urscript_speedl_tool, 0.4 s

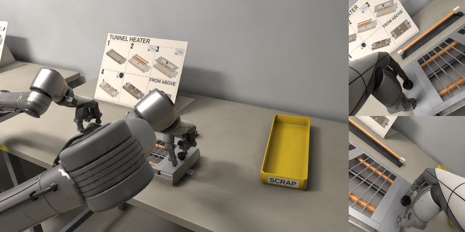R -19 550 818, 0 100 0, 53 0 85, 27, tips 14 21 135, 16 82 136, 7 47 80, -11 43 71. L -320 549 1009, 0 100 0, -54 0 -84, 27, tips 14 -21 134, 16 -82 135, 7 -47 80, -11 -44 71. Base. Camera 605, -3 46 89, 100 6 0

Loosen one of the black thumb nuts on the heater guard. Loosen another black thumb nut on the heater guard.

speedl(in_tool([0.031, -0.034, 0.000, 0.00, 0.00, 0.00]), a=5) # right
rq_move(216) # right
set_thumb([0.000, 0.000, 0.000]) # right
set_index([0.001, -0.006, -0.002]) # right
set_middle([0.000, 0.000, 0.000]) # right
set_ring([0.000, 0.000, 0.000]) # right
speedl(in_tool([-0.032, 0.035, 0.000, -0.01, 0.00, 0.01]), a=5) # left
rq_move(193) # left
set_thumb([0.000, 0.000, 0.000]) # left
set_index([0.002, 0.005, 0.001]) # left
set_middle([0.000, 0.000, 0.000]) # left
set_ring([0.000, 0.000, 0.000]) # left
set_base([0.000, 0.000, 0.000])
